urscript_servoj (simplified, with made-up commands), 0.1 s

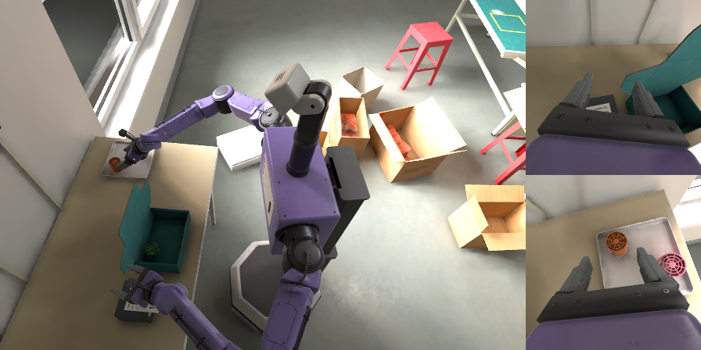R joints 60 56 103 83 22 54 46, 678 -380 899, 69 -16 -71, -22 -98 0, 80. L joints 92 68 68 118 13 24 64, 585 184 1012, 77 -46 -45, -51 -86 0, 71. Torso joints 807. Base. Camera 274 530 2061, -13 -55 -82, -99 12 7
right: servoj([1.0465, 0.9751, 1.8002, 1.4526, 0.3771, 0.9422, 0.7961])
right: rq_move(37)
left: servoj([1.6069, 1.1923, 1.1796, 2.0571, 0.2188, 0.4122, 1.1211])
left: rq_move(63)
set_torso([0.807])
set_base([0.000, 0.000, 0.0000])

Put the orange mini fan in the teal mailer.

right: servoj([1.0583, 0.9292, 1.8033, 1.3434, 0.4207, 0.8885, 0.7624])
left: servoj([1.6064, 1.1939, 1.1801, 2.0587, 0.2176, 0.4115, 1.1216])
set_base([0.000, 0.000, 0.0002])
